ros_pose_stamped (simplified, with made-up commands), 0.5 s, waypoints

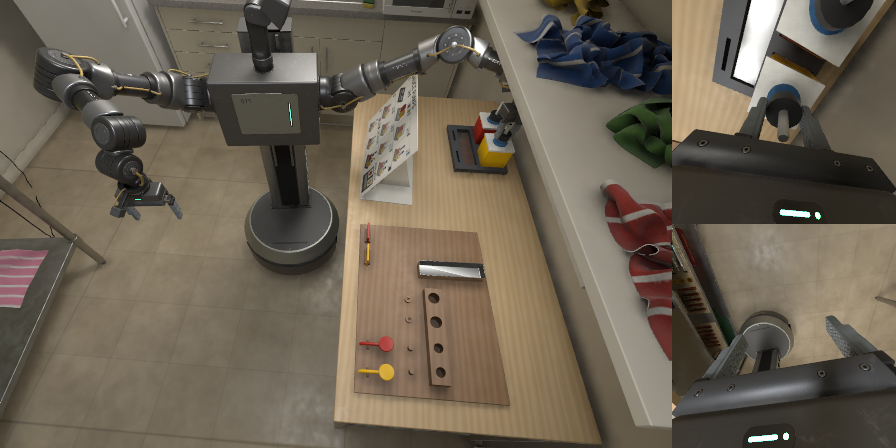R 511 -300 154, 0 0 -100, 0 -100 0, 110. L 190 842 149, 0 0 -100, -10 99 0, 45. Base. Camera 1076 177 949, -54 4 -84, 5 100 2
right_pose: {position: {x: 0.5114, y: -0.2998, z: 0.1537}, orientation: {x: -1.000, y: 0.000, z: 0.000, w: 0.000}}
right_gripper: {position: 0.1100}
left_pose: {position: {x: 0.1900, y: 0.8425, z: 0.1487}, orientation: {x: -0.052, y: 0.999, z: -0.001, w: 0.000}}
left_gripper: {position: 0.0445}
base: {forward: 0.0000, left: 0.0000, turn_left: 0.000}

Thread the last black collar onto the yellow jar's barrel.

right_pose: {position: {x: 0.5115, y: -0.2998, z: 0.1537}, orientation: {x: -1.000, y: 0.000, z: 0.000, w: 0.000}}
left_pose: {position: {x: 0.1901, y: 0.8426, z: 0.1457}, orientation: {x: -0.052, y: 0.999, z: -0.001, w: 0.001}}
left_gripper: {position: 0.0364}
